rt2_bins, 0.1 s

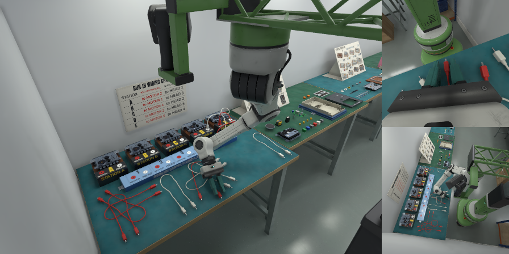R 470 2 25, -77 16 -62, 21 98 0, 26. Base. Camera -74 448 812, 73 -43 -53, -54 -84 -5

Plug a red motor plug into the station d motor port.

0 128 128 127 128 128 128 184 128 128 128
